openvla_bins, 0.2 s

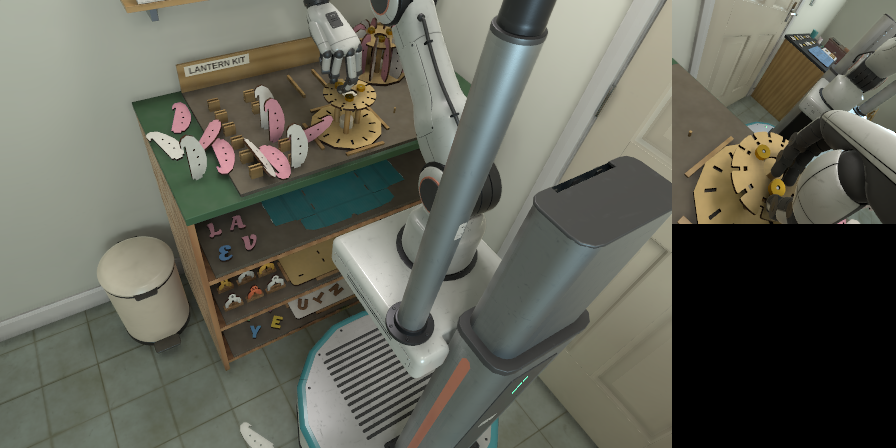R 8 -381 1245, -6 65 75, 62 62 -48, 22, tips 21 45 176, 34 89 178, 9 88 177, -14 58 82, -31 59 74. Base. Camera 1699, 7 -65 -75

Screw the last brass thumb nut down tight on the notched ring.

128 127 127 129 117 114 43 128 128 128 128 128 128 128 128 128 128 128 128 128 128 128 128 128 128
